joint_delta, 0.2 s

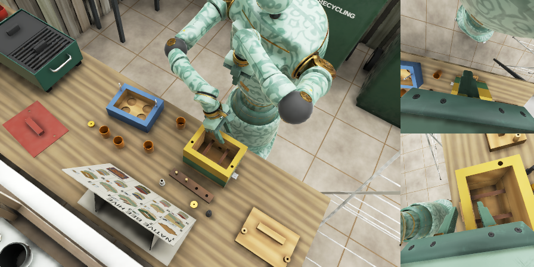R joints 85 -2 -74 86 111 -92 0, 431 171 145, -16 47 -87, 94 34 1, 46. L joints 131 21 -88 133 -93 99 -79, 297 49 257, 0 0 -100, -37 93 0, 0. Torso joints 226. Base. Camera 886 500 1175, -33 -34 -88, -80 60 7

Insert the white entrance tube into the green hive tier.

R537518504523542477540500 L500499500500500500500500 B500500500
